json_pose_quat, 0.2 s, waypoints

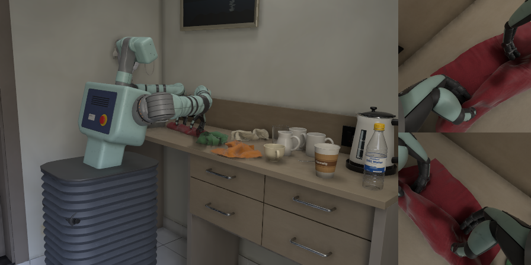R 600 89 868, -55 22 -80, 82 -6 -57, 30, tips 13 18 105, 18 61 105, 3 60 105. L 614 230 866, -62 -13 -77, -78 6 62, 20, tips 13 -24 104, 18 -56 105, 3 -57 105. Base. Camera -797 -1386 1259, 68 70 -20, 72 -70 2
{"right": {"position": [0.600, 0.089, 0.868], "rotation": [0.278, -0.713, -0.627, 0.142], "gripper": 0.030, "thumb": [0.013, 0.018, 0.105], "index": [0.018, 0.061, 0.105], "middle": [0.003, 0.060, 0.105]}, "left": {"position": [0.614, 0.230, 0.866], "rotation": [0.282, 0.661, -0.671, -0.184], "gripper": 0.020, "thumb": [0.013, -0.024, 0.104], "index": [0.018, -0.056, 0.105], "middle": [0.003, -0.057, 0.105]}, "base": [0.000, 0.000, 0.000]}

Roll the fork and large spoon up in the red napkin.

{"right": {"position": [0.601, 0.089, 0.868], "rotation": [0.274, -0.714, -0.628, 0.140]}, "left": {"position": [0.615, 0.230, 0.867], "rotation": [0.279, 0.662, -0.672, -0.182], "gripper": 0.021, "thumb": [0.013, -0.024, 0.103], "middle": [0.003, -0.058, 0.104]}}
